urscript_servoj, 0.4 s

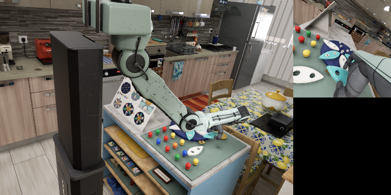R joints 13 40 56 37 -96 -80, 697 -20 89, -8 2 -100, 31 95 -1, 29, tips 22 23 131, 22 89 131, 8 53 77, -13 52 68. Torso joints 753. Base. Camera -307 -632 812, 55 72 -43, 82 -56 11
servoj([0.2345, 0.6969, 0.9757, 0.6482, -1.6705, -1.3993])
rq_move(190)
set_thumb([0.022, 0.023, 0.131])
set_index([0.022, 0.089, 0.131])
set_middle([0.008, 0.053, 0.077])
set_ring([-0.013, 0.052, 0.068])
set_torso([0.753])
set_base([0.000, 0.000, 0.0000])

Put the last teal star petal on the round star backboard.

servoj([0.1110, 0.6324, 1.0902, 0.5914, -1.4506, -1.0344])
rq_move(223)
set_thumb([0.022, 0.032, 0.129])
set_index([0.023, 0.081, 0.129])
